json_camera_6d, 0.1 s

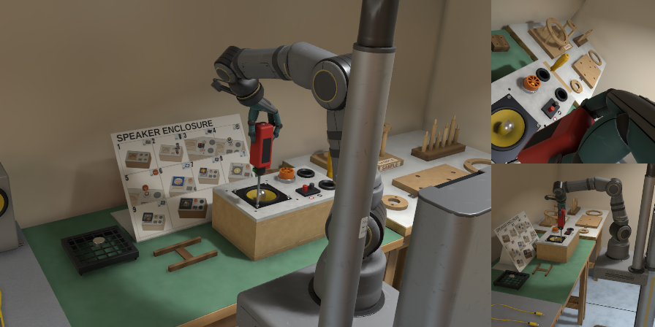R 42 -65 1241, -5 93 36, 82 -17 55, 36, tips 12 12 105, 19 61 105, 5 61 105. Base. Camera 729, 5 -92 -38
{"arm": {"position": [0.042, -0.065, 1.241], "rotation": [-0.570, -0.323, 0.755, 0.820, -0.171, 0.546], "gripper": 0.036, "thumb": [0.012, 0.012, 0.105], "index": [0.019, 0.061, 0.105], "middle": [0.005, 0.061, 0.105]}, "base": [0.000, 0.000, 0.000]}

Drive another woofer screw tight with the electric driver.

{"arm": {"position": [0.042, -0.072, 1.238], "rotation": [-0.570, -0.324, 0.755, 0.820, -0.172, 0.546], "gripper": 0.021, "thumb": [0.014, 0.039, 0.098], "index": [0.019, 0.048, 0.102], "middle": [0.004, 0.049, 0.101]}, "base": [0.000, 0.000, 0.000]}
